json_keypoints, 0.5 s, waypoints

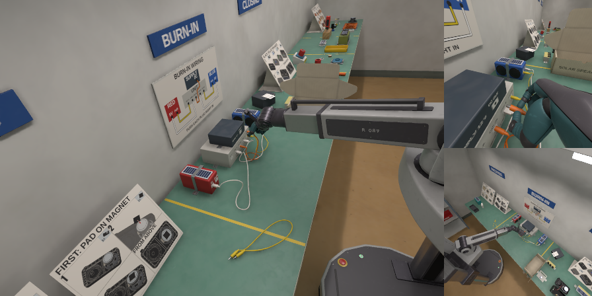R 669 -392 112, 59 -4 -81, -20 -98 -10, 0, tips 19 37 104, 19 57 104, 7 32 70, -8 28 64, -17 31 56. Base. Camera 452 616 785, 29 -76 -58, -96 -25 -15
{"arm": {"points": [598.2, -387.9, 209.3, 670.9, -382.6, 113.4, 667.0, -402.1, 111.4], "thumb": [18.6, 37.1, 104.0], "index": [19.0, 57.0, 103.9], "middle": [6.6, 32.5, 69.6], "ring": [-7.7, 28.3, 64.2], "little": [-16.8, 31.3, 56.2]}, "base": [0.0, 0.0, 0.000]}

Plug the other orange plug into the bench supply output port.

{"arm": {"points": [617.4, -394.4, 203.9, 686.0, -388.3, 105.1, 682.0, -407.8, 103.1], "thumb": [19.6, 46.1, 98.3], "index": [20.3, 49.0, 99.2], "middle": [6.6, 32.6, 69.5], "ring": [-7.8, 28.4, 62.7], "little": [-16.0, 30.5, 57.4]}, "base": [0.1, 0.0, 0.000]}
